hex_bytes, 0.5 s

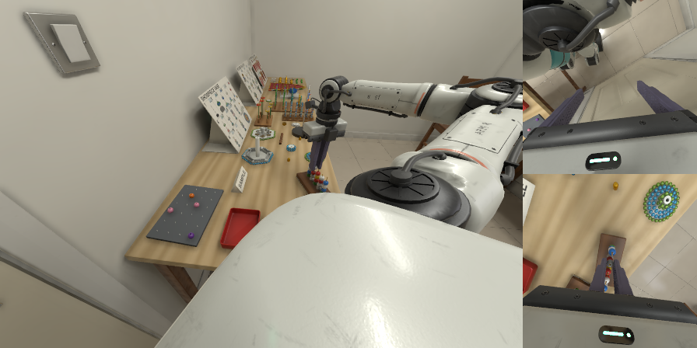R 197 389 522, 0 100 0, 95 0 32, 16. L -251 197 -269, 0 100 0, -50 0 -87, 128. Base. Head -60 39. Camera 487, 0 63 77, 100 0 0

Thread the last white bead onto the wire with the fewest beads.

802800854800800800E56800800800800800800000800800800800800
